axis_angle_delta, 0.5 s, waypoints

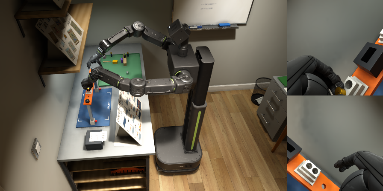R 678 -127 317, 1 0 -100, 100 -2 1, 81, tips 13 -10 103, 20 88 105, 6 89 105, -8 34 56, -18 33 50. L 719 68 277, 4 0 -100, -96 28 -4, 6, tips 13 -28 104, 20 -47 105, 6 -46 105, -9 -36 47, -19 -35 42. Base. Camera 396 1328 1386, -4 -72 -69, -100 7 -2

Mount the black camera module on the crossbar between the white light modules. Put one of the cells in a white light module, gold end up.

right position: 0.0 -2.5 0.0; gripper: 4.2; thumb: 0.0 2.3 0.1; index: 0.0 -2.1 0.1; middle: 0.0 -2.5 0.0; ring: 0.0 0.0 0.0; little: 0.0 0.0 0.0
left position: 0.0 0.0 -0.1; rotation: -0.16 0.23 -0.96 0.3; gripper: 1.3; thumb: 0.0 0.4 0.0; index: 0.0 -0.4 0.0; middle: 0.0 -0.4 0.0; ring: 0.0 0.0 0.0; little: 0.0 0.0 0.0
base: 0.0 0.0 0.0
